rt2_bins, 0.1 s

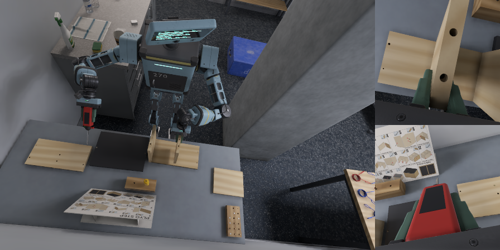R 493 -397 1122, 76 0 -65, 0 -100 0, 42. L 497 128 991, 38 0 -93, -4 -100 -1, 18. Base. Camera 973 49 2058, -49 10 -87, -6 99 15

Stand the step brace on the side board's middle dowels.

0 128 128 128 128 128 128 181 129 127 125 128 128 128 255 128 128 128
